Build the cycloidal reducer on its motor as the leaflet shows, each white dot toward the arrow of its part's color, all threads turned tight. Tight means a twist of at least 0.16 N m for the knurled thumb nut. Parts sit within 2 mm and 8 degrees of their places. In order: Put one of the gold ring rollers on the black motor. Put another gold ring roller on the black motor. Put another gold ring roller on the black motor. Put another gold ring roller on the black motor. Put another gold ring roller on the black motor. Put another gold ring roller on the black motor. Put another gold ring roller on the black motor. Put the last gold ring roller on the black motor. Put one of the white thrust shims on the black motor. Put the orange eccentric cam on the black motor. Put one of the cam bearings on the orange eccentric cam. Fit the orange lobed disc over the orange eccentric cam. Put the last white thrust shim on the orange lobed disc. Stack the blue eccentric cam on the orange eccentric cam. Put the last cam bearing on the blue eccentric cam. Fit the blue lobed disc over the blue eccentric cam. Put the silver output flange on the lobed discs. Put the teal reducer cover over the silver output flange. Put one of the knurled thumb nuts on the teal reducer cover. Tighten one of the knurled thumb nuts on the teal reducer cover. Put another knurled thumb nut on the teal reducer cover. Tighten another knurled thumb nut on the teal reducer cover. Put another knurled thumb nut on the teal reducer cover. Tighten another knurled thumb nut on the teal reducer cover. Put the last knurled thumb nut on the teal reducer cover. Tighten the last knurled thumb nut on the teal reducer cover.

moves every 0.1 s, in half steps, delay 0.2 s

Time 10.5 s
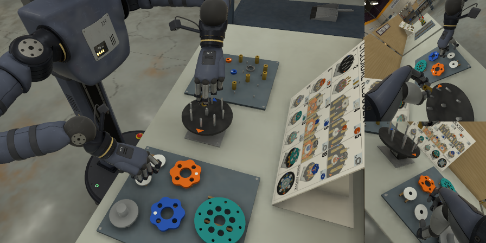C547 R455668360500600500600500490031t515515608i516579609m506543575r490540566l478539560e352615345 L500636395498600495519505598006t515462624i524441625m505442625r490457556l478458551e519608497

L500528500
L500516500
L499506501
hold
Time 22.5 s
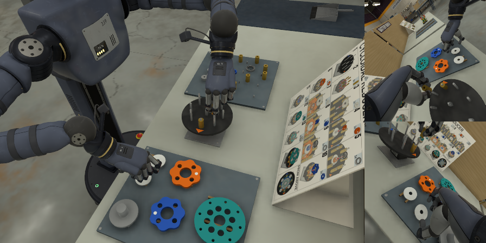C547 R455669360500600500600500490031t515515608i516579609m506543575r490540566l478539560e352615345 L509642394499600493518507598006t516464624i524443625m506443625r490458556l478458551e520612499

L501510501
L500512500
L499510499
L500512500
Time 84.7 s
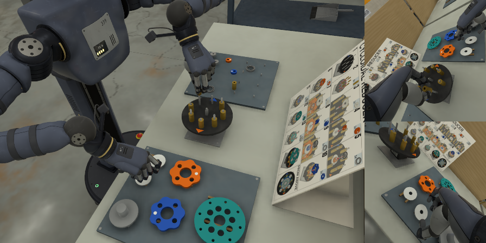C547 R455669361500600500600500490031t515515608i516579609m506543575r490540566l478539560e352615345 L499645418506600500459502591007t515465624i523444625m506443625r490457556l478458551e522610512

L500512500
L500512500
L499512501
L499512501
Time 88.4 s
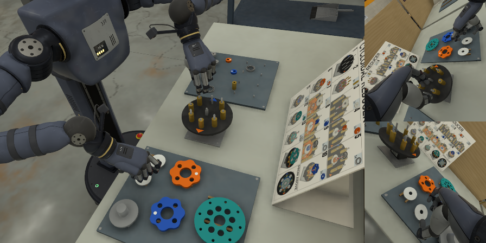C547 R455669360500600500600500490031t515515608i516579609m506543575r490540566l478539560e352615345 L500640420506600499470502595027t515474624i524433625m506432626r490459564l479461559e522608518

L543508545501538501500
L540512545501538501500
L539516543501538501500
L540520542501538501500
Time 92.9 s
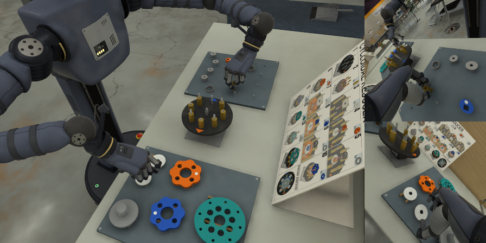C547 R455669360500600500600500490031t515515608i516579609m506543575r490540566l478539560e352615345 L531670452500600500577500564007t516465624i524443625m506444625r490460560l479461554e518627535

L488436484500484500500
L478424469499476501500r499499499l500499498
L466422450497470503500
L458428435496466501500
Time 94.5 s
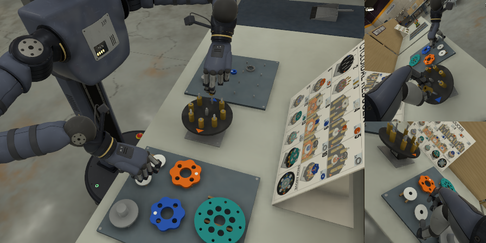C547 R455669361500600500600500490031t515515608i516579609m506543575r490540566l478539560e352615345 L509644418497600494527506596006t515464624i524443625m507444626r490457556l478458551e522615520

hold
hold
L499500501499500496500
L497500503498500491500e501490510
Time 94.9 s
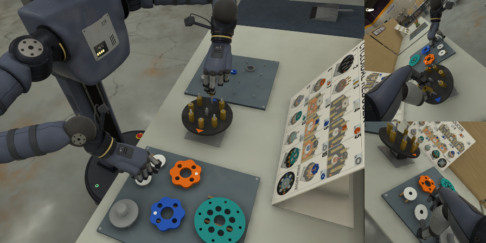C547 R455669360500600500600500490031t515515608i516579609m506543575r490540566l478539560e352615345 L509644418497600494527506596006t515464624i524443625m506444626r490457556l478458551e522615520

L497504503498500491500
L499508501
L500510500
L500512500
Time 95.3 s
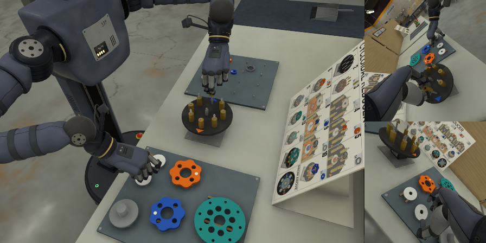C547 R455668360500600500600500490031t515515608i516579609m506543575r490540566l478539560e352616345 L509645418502600493527506596006t515464624i524443625m506444626r490457556l478458551e522614522

L500512500
L500510500
L500510500
L500512500
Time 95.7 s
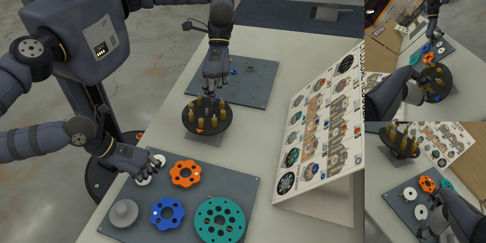C547 R455669360500600500600500490031t515515608i516579609m506543575r490540566l478539560e352616345 L509648418502600493527506596006t515464624i524443625m506444626r490457556l478458551e522616522

L500512500
L499512501
L499510501
L500510500
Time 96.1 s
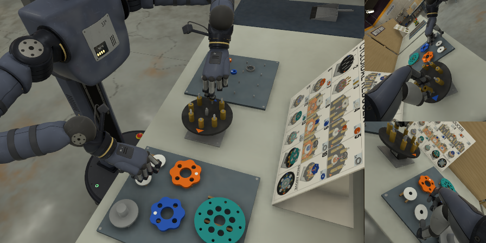C547 R455669360500600500600500490031t515515608i516579609m506543575r490540566l478539560e352616345 L509651418502600493527506596006t515464624i524443625m506444626r490457556l478458551e522617522

L500512500
L500512500
L500510500
L500510500
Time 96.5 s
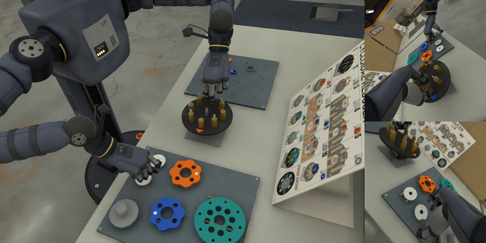C547 R455669360500600500600500490031t515515608i516579609m506543575r490540566l478539560e352616345 L509653418502600493527506596006t515464624i524443625m506444626r490457556l478458551e521618522

L499510501
hold
hold
R502518496 Lt501488496i499506498m500507497
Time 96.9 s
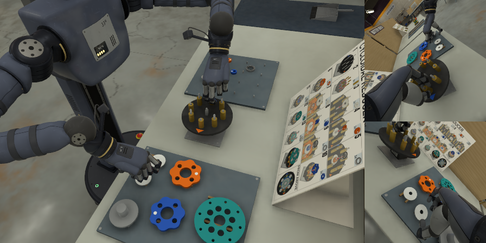C547 R455669360500600500600500490031t515515608i516579609m506543575r490540566l478539560e352616345 L509655418502600493527506596006t515464624i524443625m506444626r490457556l478458551e521619522

R503534495 Lt500497499i500502499m500502499
R503536497 L500502500t500501500i500499500m500499500
R501526499t501504498i501496498 L500498500t500502500i500497500m500498500
R500514500t501505498 L500476500t500503500i500496500m500497500
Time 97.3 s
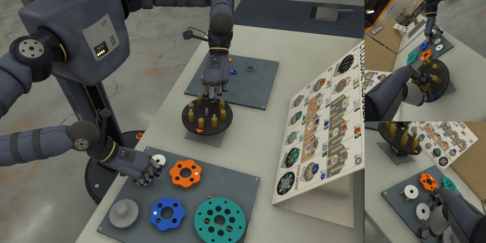C547 R455674360500600500600500490031t515515608i516579609m506544575r490540566l478539560e353617345 L509655418502600493527506596008t515466624i524443625m507443626r490457556l478458551e521619522

Ri501496499 L500452500t500505500i500494500m500493500r500500501l500500501
Rt500505500i500495500 L499440501t500506500i500494500m500493499r500503503l501502503
Ri500495500 L499446501t500503500r500503504l501503504
Rt500499500i500499500 L500466500m500498500r500500505l500501504
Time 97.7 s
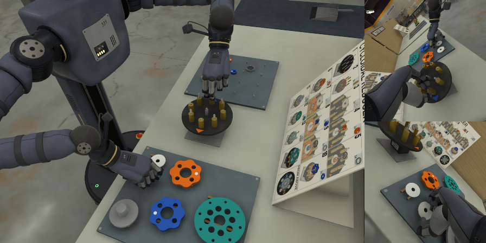C547 R455676360500600500600500490024t516520607i516574608m506544575r490540566l478539560e353617345 L509645418502600493527506596022t515472624i524435625m507435625r490459558l478459553e522616522

Rt500502499i500497498m500500498r500500499l501500499 Lr500500504l500500503
R500502500m500500497r500500497l501500497 Ll500500503
Rt501504499i501496499m500500497 L500500500r500500502
Ri501495499m500500497r500500497l500500497 Lr500500502
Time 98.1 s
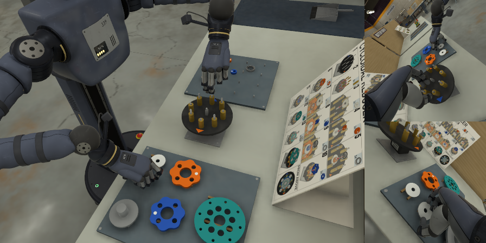C547 R455676360500600500600500490024t516520606i516573607m506544573r490540565l479539559e353617345 L509642418502600493527506596023t515472624i524434625m507434625r490459563l478460557e522614521

Rt500505499m500500497r500500497 Lr500500502l501500501
Ri501494499m500500497r500500497l500500498 Ll501500501
Rt500506498i501493498m500500497r500500497l500501498 Lt500504501i499494501m499504497r500500501
Lt500516503i497481503m498516486
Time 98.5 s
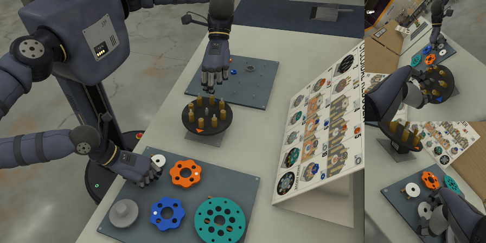C547 R455676360500600500600500490024t517520606i517573607m506544569r490540561l479539555e353617345 L509642418502600493527506596023t515472624i524434625m507434625r490459565l479461559e522614521

Rt500508498i501492497m500500497r500501498l501501498 Lt500530501i496470501m499523467
Lt501534498i494471498m501516457
Rm500500497r500501498l500501498 Lt500525496i494480495m501506470l500500501
Lt500512497i495490497m501500486
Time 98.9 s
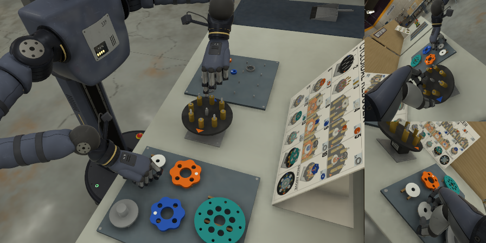C547 R455676360500600500600500490023t517520606i517573607m506544566r491541559l479540553e353617345 L509642418502600493527506596054t515500626i520404627m505457591r490459565l479461559e522614521

Lt500504499m500500495
Rm500501499r499501499l500501499 Lm500499496
hold
R500498500 L501500504500498500500t500496501i500504501e500492503
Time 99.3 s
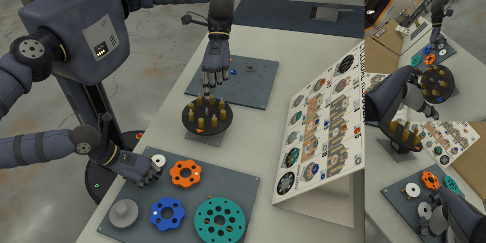C547 R455676360500600500600500490024t517520606i517573607m506544564r490542557l478541552e353617345 L509642418502600493527506596072t515512623i515394624m506457576r490459566l479461560e522614521

R501480501500496500500 L507506523500496500500t500489501i500511501e499494525
R504458504500490500500 L513512547501494501500t500486501i500514501
R520440520500482500500 L520520573501490501500t500488498i500514495
R539432538500474500500 L524522591501486501500t500490492i500514486
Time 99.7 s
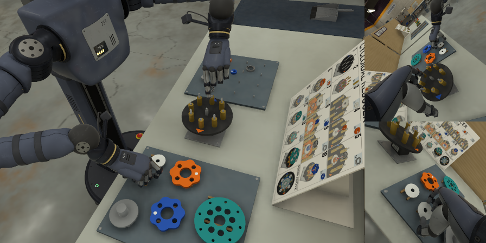C547 R456670360500600500600500495024t517520607i517573607m506545563r490542557l478542551e353616345 L511644425502600494524505597053t515499624i515408625m506456575r490459566l479461560e521613526

R556436554500468500500 L527524599501486501500t501488484i501512483
R566444562500466500500 L529526602504486502500t500490485i501509489
R570450566500464500500 L529528602504486502500t501489490
R570450569500464500500 L528528601503484503500t500496496i500504499
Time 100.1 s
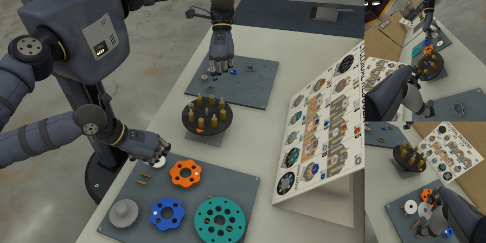C547 R466658370500600500599500516024t517520607i517573607m506545563r490542557l478542551e367620341 L516649444502600495514505599032t516486610i516423608m506456575r490459566l479461560e516616547

R570450569500466500500 L527526602503484503500t500497499i500504500e449490591
R570452569500466500500 L527526602503486500500t500500499i500501499e444486587
R572464572500466500500e612494515 L528526601503486500500t500497499i500503499m500500499r500500499l500500499e443486580
R576474574500466497500e612496524 L528528601504486502500t500499500i500501500m500500499r500500501l500501500
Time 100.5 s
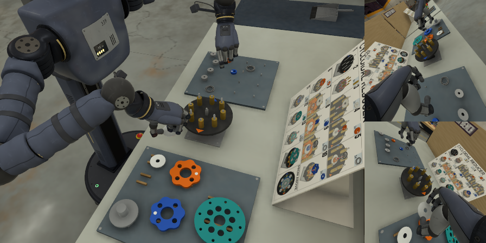C547 R482648385500600500591500541024t517520607i517573607m506545563r490542557l478542551e391622341 L522654465501600497503503600024t516481606i517428608m506456575r490459566l479461560e505614568

R576484574500466497500e609496532 L528526601503486503500t500498500i500504500r500500499l500500499
R572492572500466500500 L526528595501486501500i500500501m500500501r500500501l501500500
R558514556500470500500 L522532579503488500500i500499500
R540536539501476499500 L516540560503490500500
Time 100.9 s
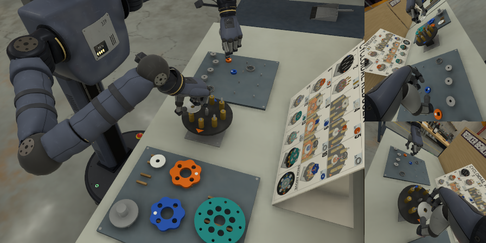C547 R498644401500600500578500563024t517520607i517573607m506545563r490542557l478542551e415621348 L528661487500600498492502600021t516478606i517430608m506456574r490459565l479461559e492611582

R520544517501488499500 L508540533503492500500
R505538503 L502536511
R499524499 L500522500500498500500
R499510499 L500512500
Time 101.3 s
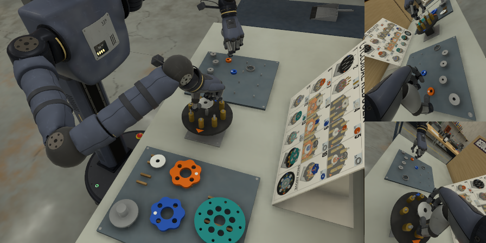C547 R503652406500600500570500571024t517520607i517573607m506545563r490542557l478542551e421625352 L530669495500600500487500599021t516478606i517428607m506456575r490460566l479461559e487610586

R500504500499500499500
hold
hold
hold
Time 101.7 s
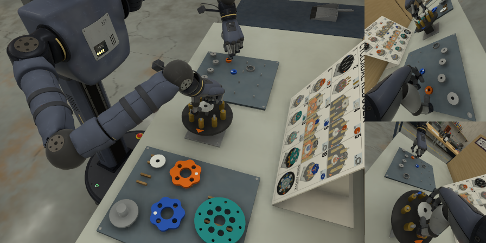C547 R503653406501600500570500571024t517520607i517573607m506545563r490542557l478542551e421626351 L530670496500600500486500599021t516478606i517428607m506456575r490460566l479461559e487610586

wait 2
R501502501
R501508499t499508498r500501499
R500512500
R500512500
R500510500
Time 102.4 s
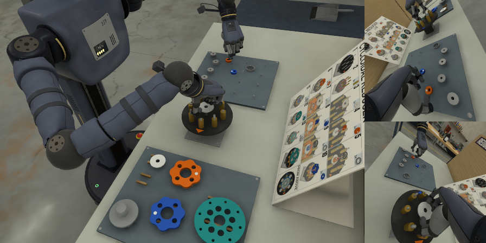C547 R504655406501600500570500571024t516520607i517573607m506545563r490543556l478542551e421627352 L530670495500600500486500599021t516478606i517428607m506456575r490460566l479461559e487610586

R500510500
R500512500
R500512500
R499512499
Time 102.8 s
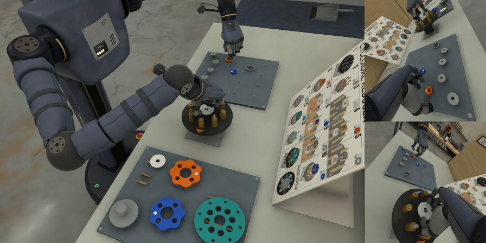C547 R504657406501600500570500571024t516520607i517573607m506545563r490543556l478542551e420628352 L530670495500600500486500599021t516478606i517428607m506456575r490460566l479461559e487610586

R499512499
R500510500
R500510500
R499510501
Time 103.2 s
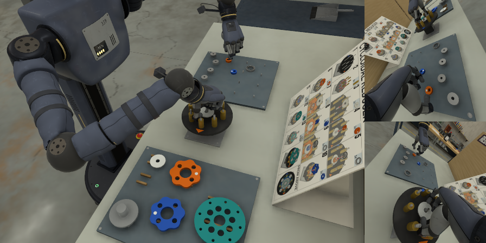C547 R504660406501600500570500571024t516520607i516573607m506545563r490543556l478542551e420629352 L530670495500600500486500599021t516478606i517428607m506456575r490460566l479461559e487610586

R500512500
R500510500
hold
hold
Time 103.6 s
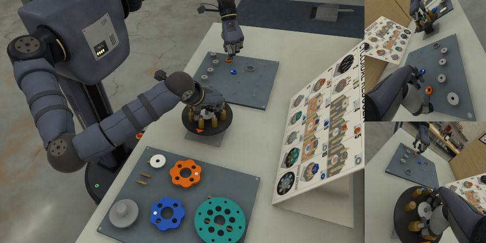C547 R504662406501600500570500571024t516520607i516573607m506545563r490543556l478542551e419631352 L530670495500600500486500599021t516478606i517428607m506456575r490460566l479461559e487610586

Rt500505499i501494499 L500516497
Rt500502500i500498500 L502530496500498500500
Rt500499500i500501500 L503532497
R500498500t498497500i499502500 L501526499t501496500i500504500
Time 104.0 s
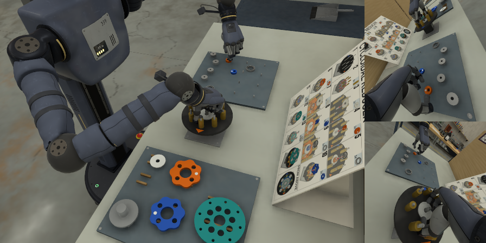C547 R504662406501600500570500571024t516520607i516574608m506545563r490543556l478542551e419631352 L530674495500600500485500599021t516478606i517428607m506456575r490460566l479461559e488610585

R500478500t499496501i500504500 L500516500i501505500
R500454500t500496501i499505501 Lt501496500i501505500
R500434500m500499505r500498504l501498503 Li500505500
R499428501m500500506r500499504l500499503e514460498 Lt500498500i500505500
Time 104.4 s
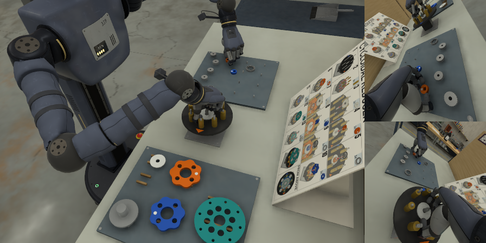C547 R504657406501600500570500571030t515516607i516577608m506545563r490543556l478542551e420629352 L531677495500600500485500599015t517474606i518433608m506456575r490460566l479461559e489611585

R500434500m500500506r500498507l500498505e510460496 Lt500498500i500505500
R500446500m500500506l500499503 Lt500497500i500505500
R500470500m500499505r500500503 Lt500501500i500501500
R500490500r500500502l500500502 Lt500498499i500502498m500500499r500500499l500500499
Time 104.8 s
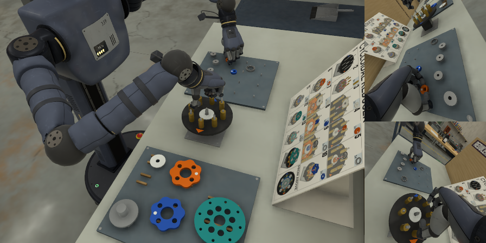C547 R504644406501600500570500571031t515515607i516579609m506544571r490540563l478540556e423621351 L530677495500600499485501599011t517472606i518438608m506456575r490460566l479461559e489611585

Rr500500502 Lt500496498i501504497m500500497r500500497l500500497
Lt501494498i501505497
Rr500500501l501500501 Lt500497499i501505498m500500497r500500497l501500497
Rr500500501l501500501 Lt500500499i501504498m500500497r500500497
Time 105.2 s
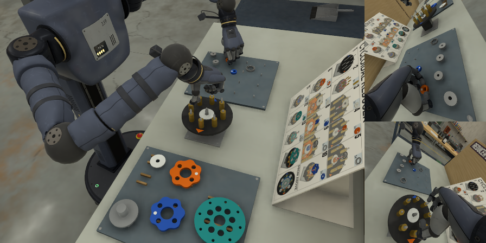C547 R504642406501600500570500571031t515515607i516579609m506543574r490540565l478540558e423620351 L531677495500600500485500599010t518471606i518437608m506456572r490460564l479461557e489611585

R500496500500496500500t500497505i500504506 L500496500m500500497l500500498
R500480500500484500500t500493512i499511516l500499501 L500480500500502500500m500500497r500500497l500499498
R497464497500472500500t500483516i500519515 L499458496500506500500i500503499m500500497r500499498
R494462487500466500500t498479510i500516508 L495442483500518500500
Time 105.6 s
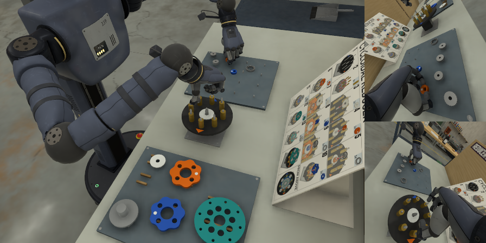C547 R504639406501600500565500576041t516509617i515589621m506543574r490540566l479539559e424620352 L530674495500600500487500599011t518472606i518437607m506456568r490460560l479460554e488611585

R490472474500464500500t500484503 L489438467500530500500
R487492464501464501500i500504499 L485452447501536501500
R485512459501464501500 L480468432501538501500
R486522457500464500500 L479474425500538500500e557514444
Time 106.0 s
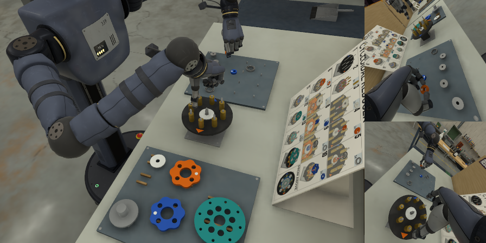C547 R502635401501600500545500589066t515491624i515602625m506543574r490540566l478539559e426618353 L528664488500600500505500600011t518472606i518437608m506456566r490459559l479460554e493612581

R484522458500462500500 L479476425500538500500e558512435
R483520459499462501500i500504499 L477476426500538500500e555512432
R485522459499464501500 L477478426500538500500e552510427
R485522459499464501500 L477476426500538500500
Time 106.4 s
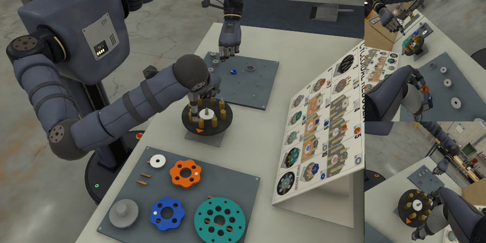C547 R498640392501600500519499598066t516490623i515601625m506543574r490540566l478539559e426620353 L524658473500600500533500594011t518472606i518437608m506456566r490459559l479460554e506616567

R484522458500464500500 L476476425500538500500
R483522459500464500500 L476476425500538500500
R484522461500464500500e507488502 L477476426500538500500
R485522459499462501500e507478502 L477476426500536500500
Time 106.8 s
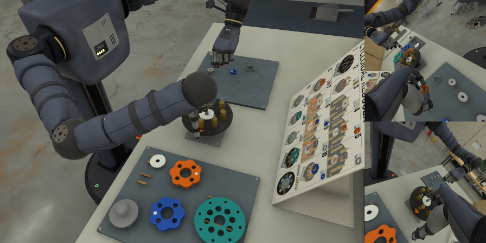C547 R495644383501600501492499600068t516490623i515604624m506543574r490540566l478539559e427620354 L519653456500600500558500581011t518472606i518437608m506456566r490459559l479460554e516617549

R484520458499462501500e506472500 L477476426499536501500
R484520458499464501500e504476502 L477478426500538500500
R484520458500464500500e507476502 L477478426499538499500t499498499r499499499
R484522458499464499500e508480503 L476480425499538499500e506486398
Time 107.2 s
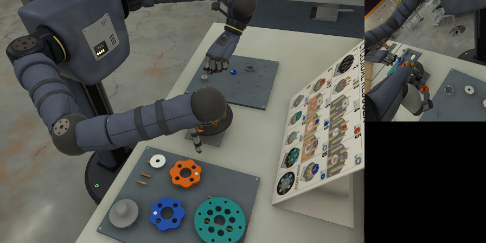C547 R492649375500600500465500594068t516490623i515604624m506543574r490540566l478539559e428615354 L514648441499600500579500562011t518472606i518437608m506456566r490459559l479460554e521616528

R485522459499464499500e507476505 L478482424500538500500m500499499e499480394
R485524462499462501500e507466505 L476486422500536500500t500497499i501504498m500499498r500499499l500499499
R485526462499462501500e510468505 L475492423500536500500t500497498i501505497m500499498r500499498l500499498
R489532470500464500500 L476494425500538500500i501505498m500500498
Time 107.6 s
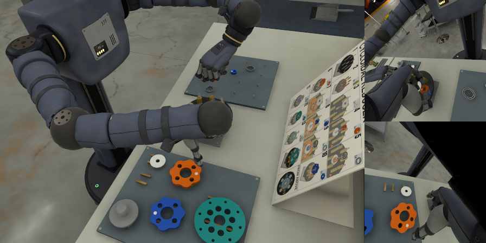C547 R488654366500600500441500581068t516490623i515604624m506543574r490540566l478539559e430610355 L509645424500600500593500537011t517471606i518437608m506455565r490458559l479459553e521613505

R491538478500464500500 L479496425499538499500t499500499i500503499m500500499
R494542490500466500500 L480516435499536499500m500500501l500500501
R499532496499470499500 L483534451499532499500r500500501
R501522501499482501500e509494508 L492540475500520500500t500498499i501505499
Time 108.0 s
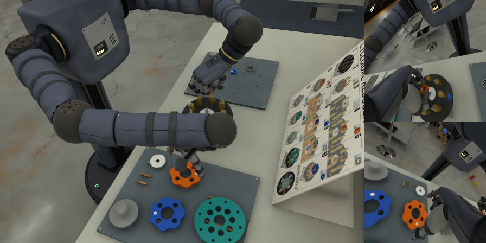C547 R486662360500600501422500562068t516490623i515604624m506543574r490540566l478539559e432609357 L504645408499600500599501510011t517472606i518437608m506455564r490457557l478459552e514611482

R501510501 L499536493
L501524501
R500500503 L500510500499500499500
L500502500
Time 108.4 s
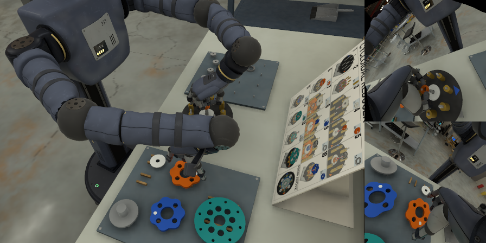C547 R486665361500600500417500556068t516490623i515604624m506543574r490540566l478539559e434608358 L503652405499600500600501501011t517471607i518437609m506455565r490458558l478459553e510614476

hold
L499500501
hold
L500500500
